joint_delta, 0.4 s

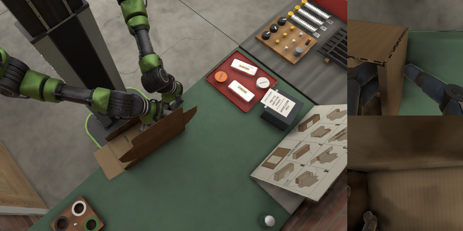R joints -36 -12 95 26 -40 111, 421 23 74, 41 0 -91, -12 -99 -5, 126, tips 0 -78 143, 12 84 141, -12 84 141. L joints -27 -14 93 -32 -82 -62, 367 124 22, 15 -20 -97, 16 97 -18, 5, tips 0 7 143, 12 -16 145, -12 -16 146. Torso joints 835. Base. Camera 702 -137 989, -30 24 -92, 69 72 -4

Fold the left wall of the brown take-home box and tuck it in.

R487503552437435561500t500499499i500500500m500500500 L522492512523520473526t500516502i500491501m500490501
